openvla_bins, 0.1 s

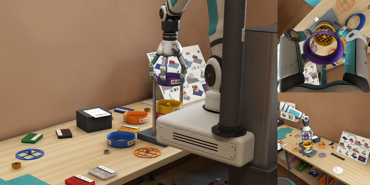R 123 -63 1839, 0 97 24, -73 -17 66, 106, tips 0 -63 147, 59 -20 147, 35 48 147, -35 48 147, -59 -19 147. Base. Camera 646, 0 -97 -25

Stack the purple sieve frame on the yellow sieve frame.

128 134 129 128 128 128 146 128 128 128 128 128 128 128 128 128 128 128 128 128 128 128 128 128 128
